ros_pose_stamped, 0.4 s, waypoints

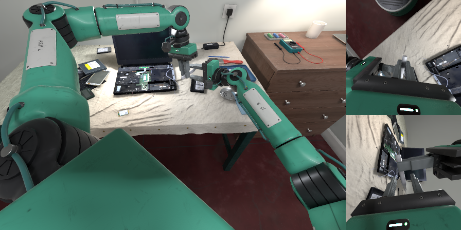R 609 391 173, 0 97 -26, 0 26 97, 40. L 567 394 179, -1 -26 -97, 0 97 -26, 11. Camera 113 55 575, 48 44 -76, 67 -74 0
right_pose: {position: {x: 0.6088, y: 0.3908, z: 0.1732}, orientation: {x: 0.000, y: -0.794, z: -0.608, w: 0.001}}
right_gripper: {position: 0.0401}
left_pose: {position: {x: 0.5670, y: 0.3938, z: 0.1792}, orientation: {x: 0.001, y: -0.991, z: 0.130, w: 0.003}}
left_gripper: {position: 0.0114}

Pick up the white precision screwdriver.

right_pose: {position: {x: 0.6086, y: 0.3906, z: 0.1736}, orientation: {x: -0.001, y: -0.795, z: -0.607, w: -0.001}}
right_gripper: {position: 0.0000}
left_pose: {position: {x: 0.5669, y: 0.3942, z: 0.1792}, orientation: {x: 0.001, y: -0.991, z: 0.130, w: 0.003}}
left_gripper: {position: 0.0001}
